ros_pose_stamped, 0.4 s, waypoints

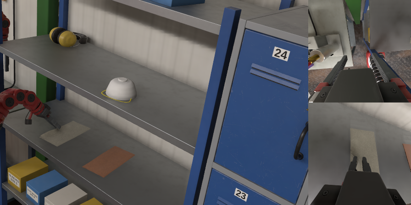R 679 -26 37, 61 -20 -76, 0 -97 25, 16. L 622 357 236, 0 0 -100, 0 -100 0, 80. Camera -446 -1409 1057, 73 53 -43, 63 -76 13
right_pose: {position: {x: 0.6786, y: -0.0256, z: 0.0374}, orientation: {x: 0.938, y: 0.041, z: 0.321, w: 0.122}}
right_gripper: {position: 0.0164}
left_pose: {position: {x: 0.6222, y: 0.3569, z: 0.2359}, orientation: {x: 1.000, y: 0.000, z: -0.001, w: 0.001}}
left_gripper: {position: 0.0800}

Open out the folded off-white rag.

right_pose: {position: {x: 0.6784, y: -0.0281, z: 0.0274}, orientation: {x: 0.946, y: 0.000, z: 0.324, w: 0.014}}
right_gripper: {position: 0.0004}
